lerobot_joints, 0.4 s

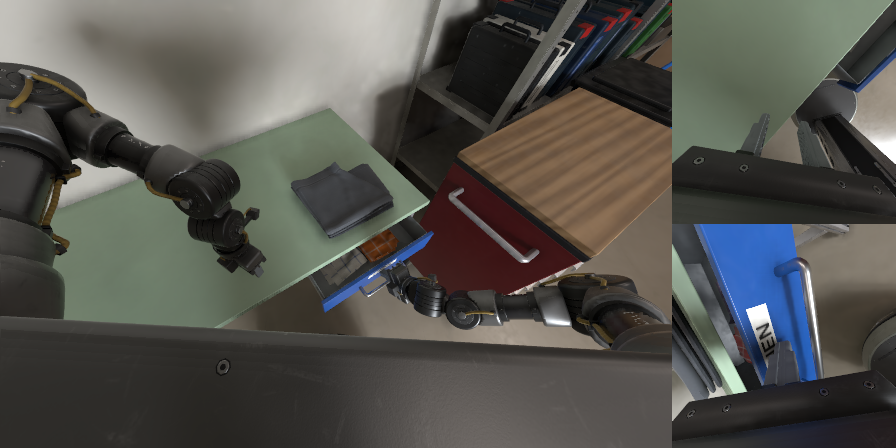R joints 37 40 -109 102 24 -37 -34, 410 -147 739, 57 41 -71, -58 -41 -70, 0. L joints 92 32 -122 137 -67 -21 -19, 336 234 933, 0 0 -100, -49 -87 0, 40. Torso joints 830. Base. Head 3 58. Camera 118 3 1511, 53 3 -85, 5 -100 0
{"right_j1.pos": 37.1, "right_j2.pos": 39.9, "right_j3.pos": -109.3, "right_j4.pos": 101.9, "right_j5.pos": 23.7, "right_j6.pos": -36.9, "right_j7.pos": -33.5, "right_grip.pos": 0, "left_j1.pos": 92.0, "left_j2.pos": 31.8, "left_j3.pos": -121.9, "left_j4.pos": 137.1, "left_j5.pos": -66.9, "left_j6.pos": -20.7, "left_j7.pos": -19.1, "left_grip.pos": 37, "t1.pos": 829.7, "forward.pos": 0.0, "left.pos": 0.0, "turn_left.pos": 0.0, "pan.pos": 2.9, "tilt.pos": 58.0}

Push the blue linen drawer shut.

{"right_j1.pos": 39.3, "right_j2.pos": 36.3, "right_j3.pos": -107.4, "right_j4.pos": 98.0, "right_j5.pos": 18.7, "right_j6.pos": -37.1, "right_j7.pos": -29.5, "right_grip.pos": 0, "left_j1.pos": 91.9, "left_j2.pos": 31.9, "left_j3.pos": -121.8, "left_j4.pos": 136.9, "left_j5.pos": -66.8, "left_j6.pos": -20.6, "left_j7.pos": -19.3, "left_grip.pos": 37, "t1.pos": 830.1, "forward.pos": 0.0, "left.pos": 0.0, "turn_left.pos": 0.0, "pan.pos": 2.8, "tilt.pos": 58.0}
